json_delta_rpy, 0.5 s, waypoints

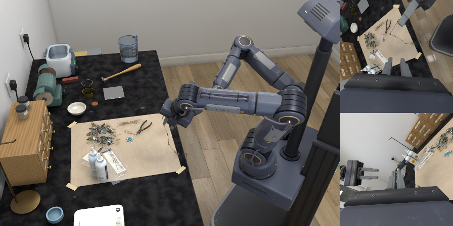R 409 262 973, 31 95 0, 54 -18 -82, 3. L 355 384 1033, 45 -16 -88, -88 -27 -40, 22. Camera -216 1198 1936, 44 -62 -65, -81 -58 1

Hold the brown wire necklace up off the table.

{"right": {"position": {"x": 27.3, "y": 64.1, "z": 93.1}, "rotation": {"roll": 1.8, "pitch": 4.6, "yaw": 0.1}, "grip": 0.00}, "left": {"position": {"x": 27.9, "y": 0.8, "z": 78.2}, "rotation": {"roll": 1.3, "pitch": -9.9, "yaw": -15.5}}}
